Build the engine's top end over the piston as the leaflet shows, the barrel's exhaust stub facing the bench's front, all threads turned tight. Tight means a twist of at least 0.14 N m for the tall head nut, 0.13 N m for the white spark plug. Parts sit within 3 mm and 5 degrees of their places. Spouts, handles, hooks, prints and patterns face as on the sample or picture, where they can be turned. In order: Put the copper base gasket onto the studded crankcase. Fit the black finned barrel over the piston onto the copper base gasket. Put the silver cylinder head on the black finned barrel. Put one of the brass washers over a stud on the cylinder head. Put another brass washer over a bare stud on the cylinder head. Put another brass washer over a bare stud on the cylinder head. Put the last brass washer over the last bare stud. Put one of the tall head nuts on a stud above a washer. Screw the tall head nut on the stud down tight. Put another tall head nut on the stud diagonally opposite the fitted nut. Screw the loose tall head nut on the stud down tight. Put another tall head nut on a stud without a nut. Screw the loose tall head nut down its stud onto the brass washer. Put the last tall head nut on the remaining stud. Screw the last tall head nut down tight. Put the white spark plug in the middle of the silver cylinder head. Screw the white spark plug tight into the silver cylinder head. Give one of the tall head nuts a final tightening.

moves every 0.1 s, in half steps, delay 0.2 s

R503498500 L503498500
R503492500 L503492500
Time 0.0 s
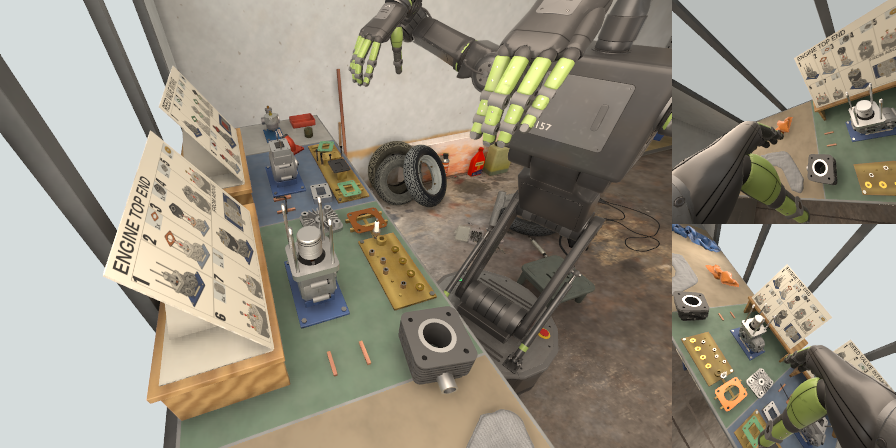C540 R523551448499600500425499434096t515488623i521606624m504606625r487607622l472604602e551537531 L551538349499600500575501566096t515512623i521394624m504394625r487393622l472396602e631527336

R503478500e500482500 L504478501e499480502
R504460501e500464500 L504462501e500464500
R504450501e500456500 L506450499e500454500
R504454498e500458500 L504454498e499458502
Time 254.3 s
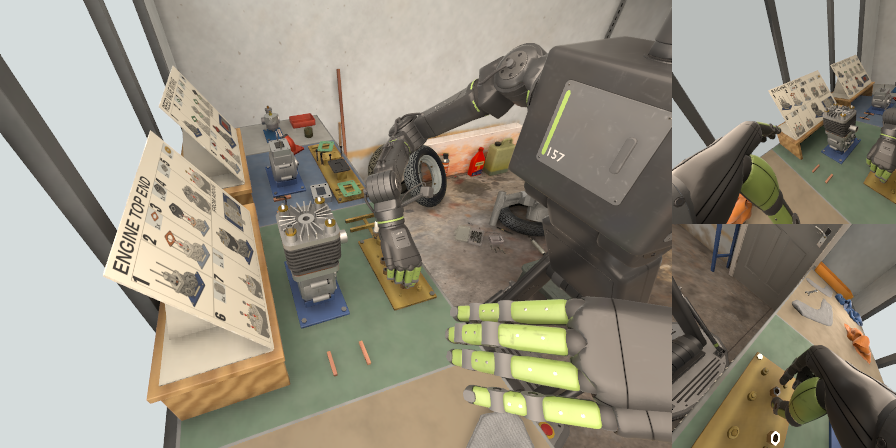C540 R532644372500600500531500405010t515529624i515565625m507544574r490540566l479539560e546597464 L540563287481586547596527490096t508530614i522383619m504382624r486381617l462377585e643548241

hold
hold
hold
Rt500504500i500496500
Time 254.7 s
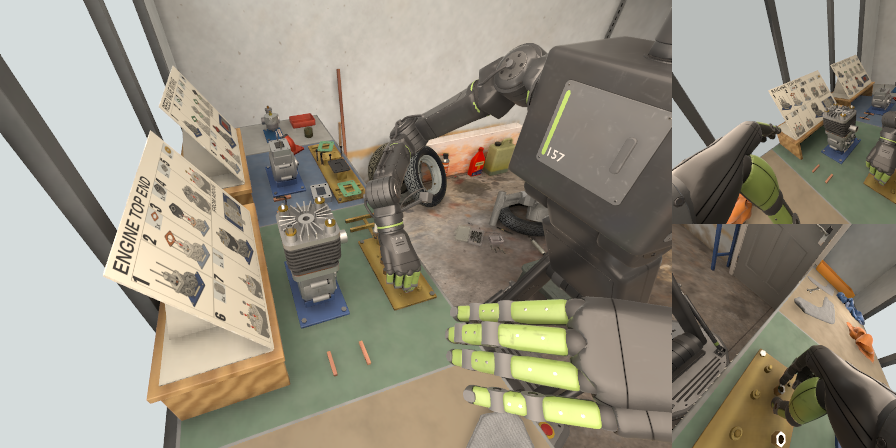C540 R532647372500600500531501405010t515529624i515565625m507544574r490540566l479539560e547598463 L540563287481586547596527490096t508530614i522383619m504382624r486381617l462377585e643548241

hold
Rt500504500i500496500
Rt500504500i500496500
Ri500496500
Rt500501500
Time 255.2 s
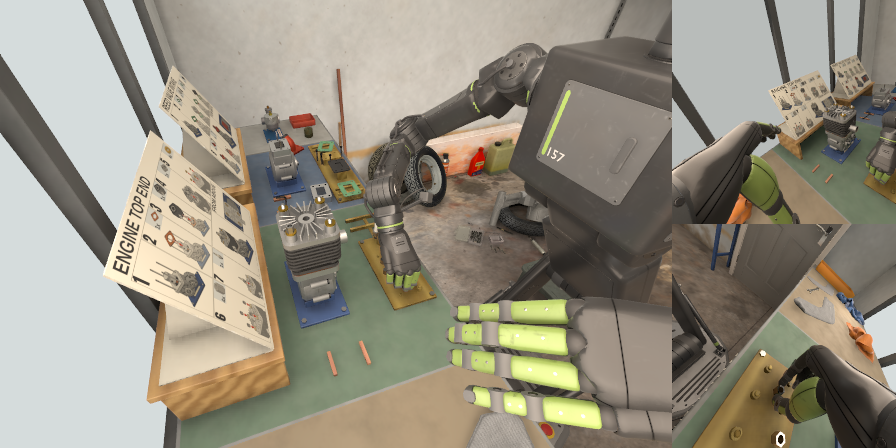C540 R531647372500600500531501405004t515533624i515561625m507544574r490540566l479539560e547598463 L540563287481586547596527490096t508530614i522383619m504382624r486381617l462377585e643548241

Rt501505498i501495498m500500499r500500499l500500499
Rt501511496i502490496m500500497r500500497l500500497
Rt502516495i503486495
Rt501514495m500500497r500500497l501500497
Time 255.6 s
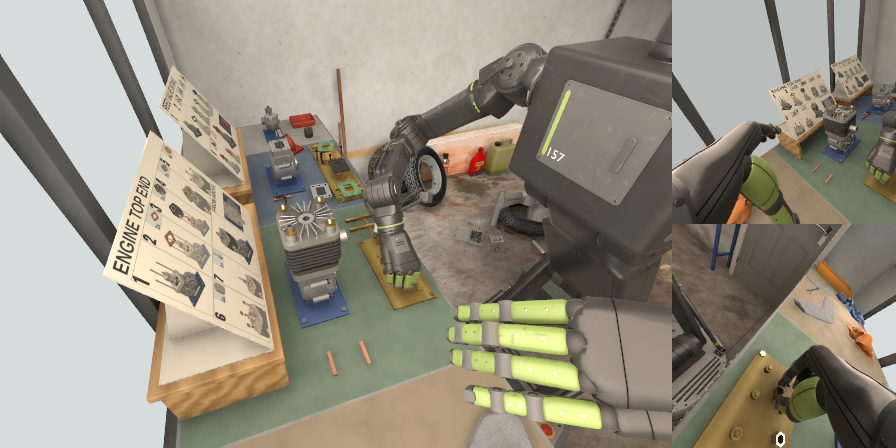C540 R531647372500600500531501405002t515534624i516558625m507544574r490540566l479539559e547598464 L540563287481586547596527490096t508530614i522383619m504382624r486381617l462377585e643548241

Ri502486495m500500497r500500497
Rm500500497r500500497l501501498
Rt502513496m500500497r500500497l500500498
hold
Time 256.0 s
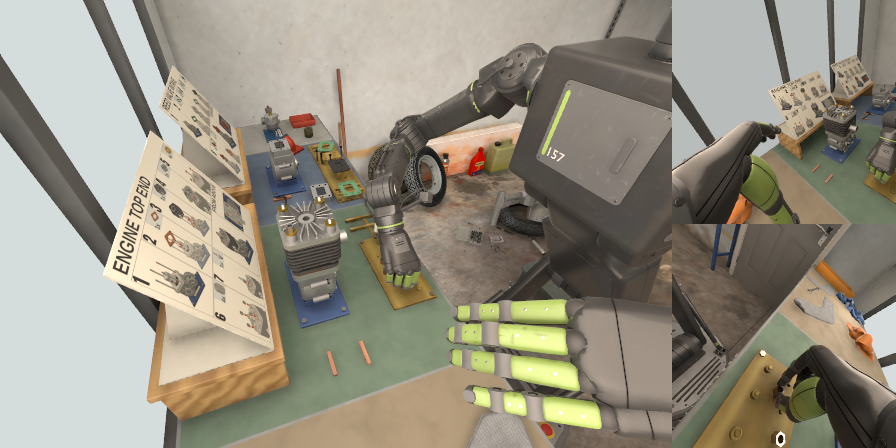C540 R531647372500600500531501405000t515536623i517558625m507544569r490540561l479540555e547598464 L540563287481586547596527490096t508530614i522383619m504382624r486381617l462377585e643548241

Rm500500497r500501497l500500498
R502490501
R502472501t503513495m500500497l500501498
R500446503m500500497r499501498
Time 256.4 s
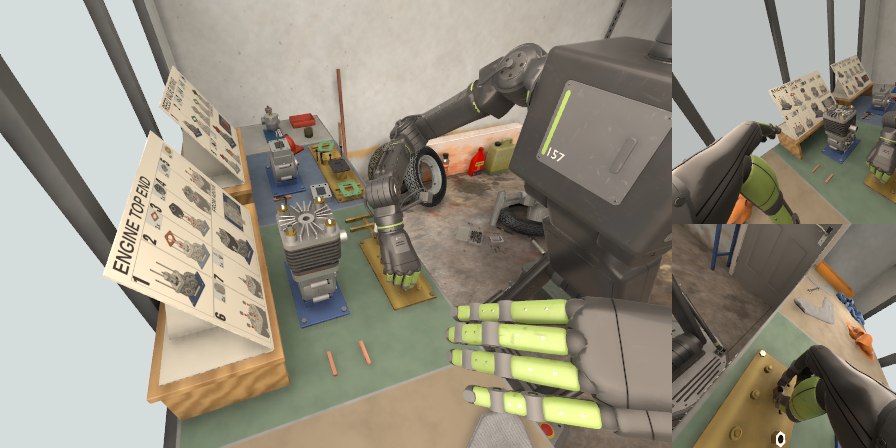C540 R532647372500600500531501405000t515536624i517558625m507544566r491541558l479540553e547598464 L540563287481586547596527490096t508530614i522383619m504382624r486381617l462377585e643548241

R500420503
R493402502
R486394502500502500500t502513496m500501499r500502499l500501499
R476392502500504500500
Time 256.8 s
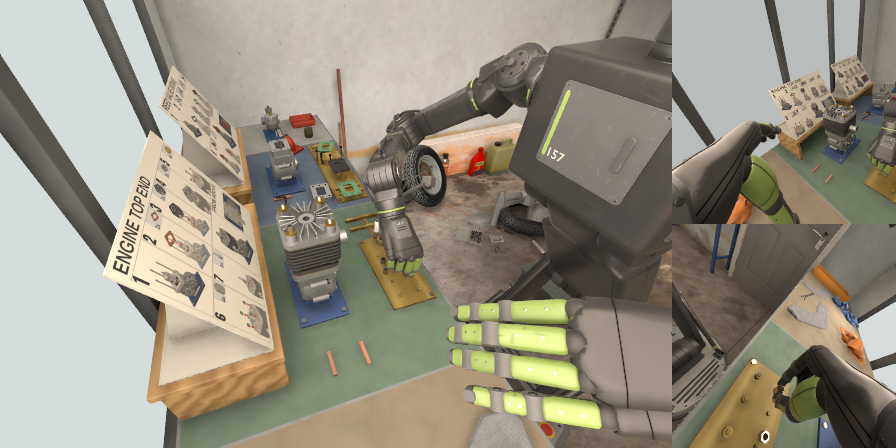C540 R531634372499600500531500405000t516536623i517558625m507544563r490542556l479541551e544595464 L540563287481586547596527490096t508530614i522383619m504382624r486381617l462377585e643548241

R469392502500506500500
R467394500501506498500
R467396500501506498500
R464396501500506500500
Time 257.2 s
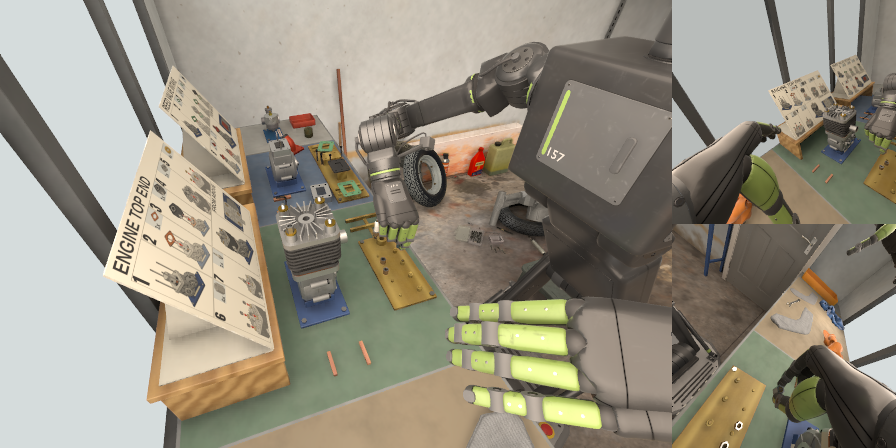C540 R524608372499600500527500404001t515536624i517558625m507545562r490543556l478542551e534585461 L540563287481586547596527490096t508530614i522383619m504382624r486381617l462377585e643548241

R460396503500508500500
R451404508500508500500
R435418513500508500500
R418442523500508500500
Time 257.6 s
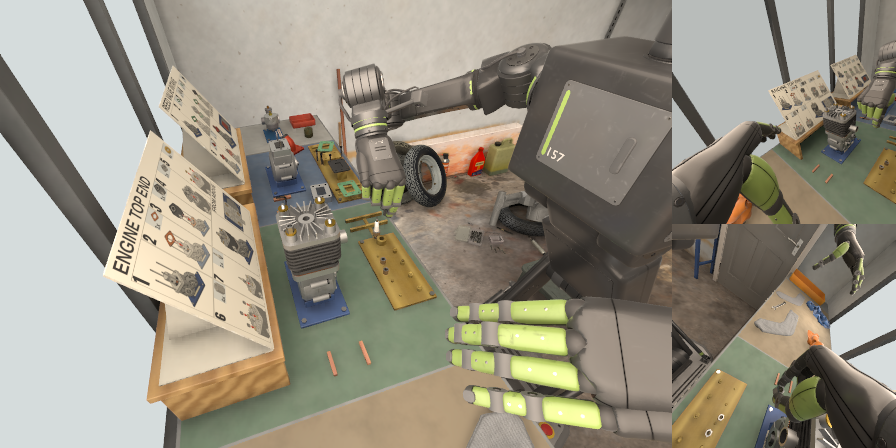C540 R517588372500600500523500403001t515536624i517558625m507545562r490543556l478542551e528577457 L540563287481586547596527490096t508530614i522383619m504382624r486381617l462377585e643548241

R404470531500508500500
R404490535499506502500
R410500533499506502500
R430508527
